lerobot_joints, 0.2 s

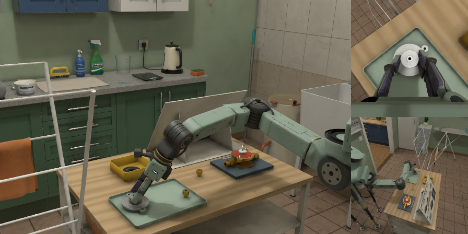R joints 25 103 -89 103 -102 69 55, 781 284 46, 46 23 -86, 46 -89 0, 42. Torso joints 617. Base. Camera 95 1178 681, 50 -81 -31, -85 -53 3
{"j1.pos": 25.2, "j2.pos": 103.4, "j3.pos": -88.7, "j4.pos": 102.8, "j5.pos": -101.7, "j6.pos": 69.5, "j7.pos": 55.5, "grip.pos": 35, "t1.pos": 617.4, "forward.pos": 0.0, "left.pos": 0.0, "turn_left.pos": 0.0}

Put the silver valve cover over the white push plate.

{"j1.pos": 27.6, "j2.pos": 105.6, "j3.pos": -86.1, "j4.pos": 104.2, "j5.pos": -98.7, "j6.pos": 72.0, "j7.pos": 56.5, "grip.pos": 28, "t1.pos": 617.4, "forward.pos": 0.0, "left.pos": 0.0, "turn_left.pos": 0.0}
